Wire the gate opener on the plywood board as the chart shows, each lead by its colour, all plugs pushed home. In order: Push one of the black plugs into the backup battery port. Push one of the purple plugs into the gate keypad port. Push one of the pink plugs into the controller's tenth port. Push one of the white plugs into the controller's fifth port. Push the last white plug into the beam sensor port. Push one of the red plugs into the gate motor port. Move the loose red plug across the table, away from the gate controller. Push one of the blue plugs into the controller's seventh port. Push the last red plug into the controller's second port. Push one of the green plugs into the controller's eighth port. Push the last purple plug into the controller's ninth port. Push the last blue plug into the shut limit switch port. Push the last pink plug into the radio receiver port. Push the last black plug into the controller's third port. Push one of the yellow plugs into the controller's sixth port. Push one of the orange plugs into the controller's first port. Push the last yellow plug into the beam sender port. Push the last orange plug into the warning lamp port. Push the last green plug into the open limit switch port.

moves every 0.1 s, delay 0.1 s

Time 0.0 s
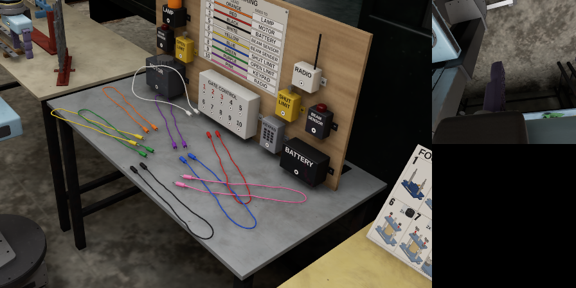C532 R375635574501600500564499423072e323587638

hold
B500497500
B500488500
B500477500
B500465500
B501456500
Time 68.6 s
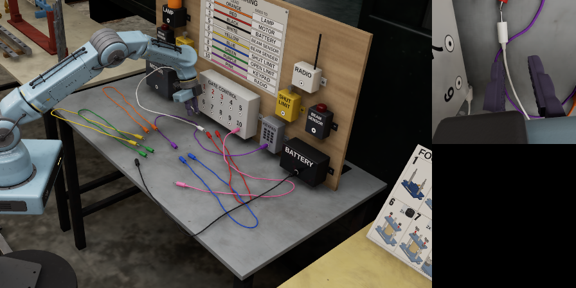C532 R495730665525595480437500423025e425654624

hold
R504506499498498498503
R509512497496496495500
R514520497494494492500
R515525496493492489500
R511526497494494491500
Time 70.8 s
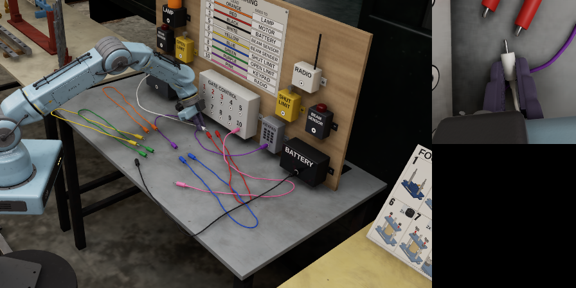C532 R502745663542586473446500416012e427661629

R499467493500492500500
R504458485500484500500
R509461478500477501500
R513470474500472501500
R516476471501470500500
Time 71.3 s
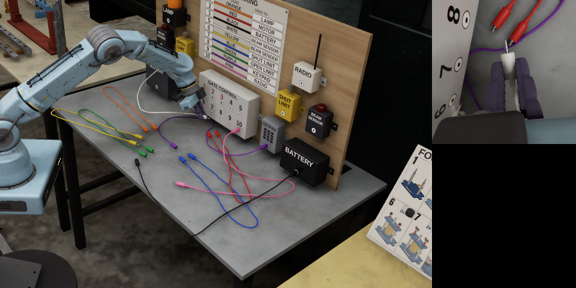C532 R504727655547587485471500404012e424645613

R517478470501469500500
R518482471501470500500e510494444
R518485471501471500500e513502444
R518486473500473500500e514510447
R518487476500474500500e515517451
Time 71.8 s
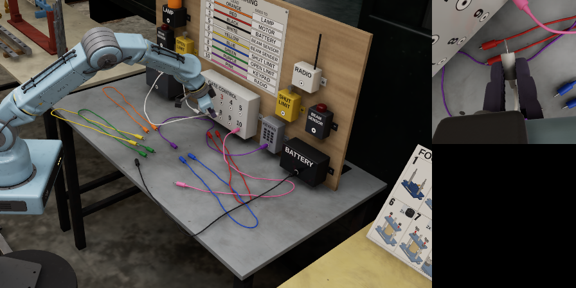C532 R513717639548587513527500404012e429643584

R522489478501475500500
R527490481501478500500
R530492487500481500500
R525497496500489500500
R517502504
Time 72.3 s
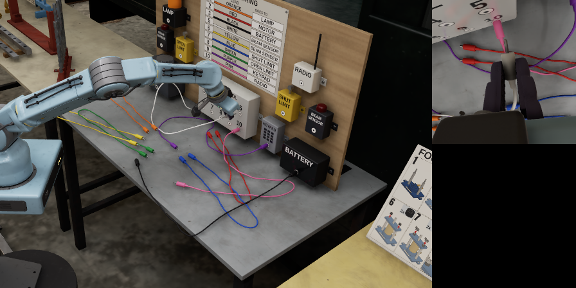C532 R526711629539587531563500422012e437657572

R508502505
hold
hold
hold
hold
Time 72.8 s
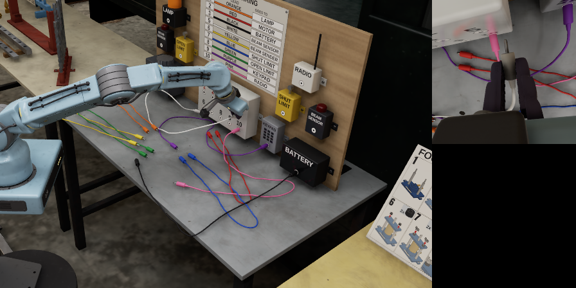C532 R529712630539587532564500423012e439660574

hold
R499502503
R497505507
R495509511
R494510512
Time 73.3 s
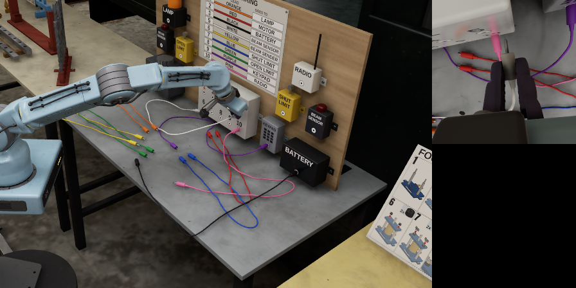C532 R528713632539587532564500423012e439660576

R495508511
R498506509
R502503507
R504501505
R505499505
